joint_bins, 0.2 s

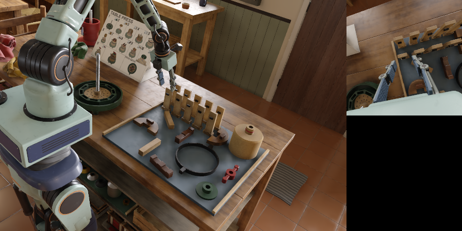R joints -19 40 -23 108 48 18 -41, 604 7 169, 37 1 -93, 1 -100 0, 54. Torso joints 457. Base. Camera -375 -702 830, 69 45 -56, 63 -77 15

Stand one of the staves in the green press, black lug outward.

135 137 138 124 133 118 123 100 128 128 128 128
